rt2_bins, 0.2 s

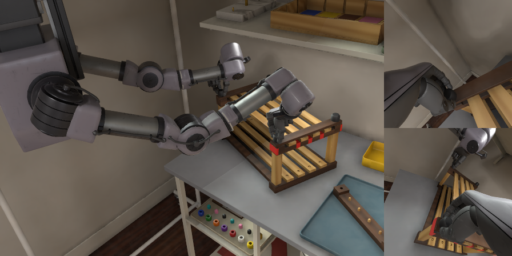R 661 -186 232, 1 0 -100, 19 98 0, 23, tips 16 28 124, 22 66 125, 5 65 125, -12 42 56, -28 40 51. L 654 212 232, 0 0 -100, 17 -99 0, 22, tips 14 -28 124, 22 -65 125, 5 -65 125, -12 -43 55, -28 -40 51. Base. Camera 86 -1014 924, 27 80 -54, 92 -38 -11

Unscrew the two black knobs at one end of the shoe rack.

0 127 128 128 128 128 132 192 128 123 129 128 131 128 128 131 128 128 128 128 128 128 128 128 128 128 128 129 133 194 127 133 129 128 125 128 128 125 129 128 128 129 128 128 128 128 128 128
